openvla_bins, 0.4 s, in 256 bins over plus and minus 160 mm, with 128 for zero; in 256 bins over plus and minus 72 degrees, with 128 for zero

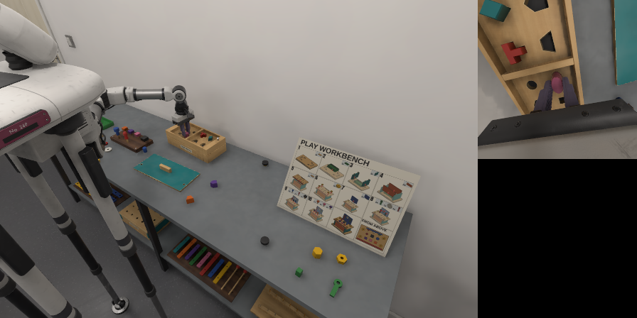R -285 -142 1416, 3 79 61, -64 48 -60, 21. Base. Camera 1651, -3 -80 -61

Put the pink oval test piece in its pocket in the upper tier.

128 133 131 128 128 128 80 128 128 128
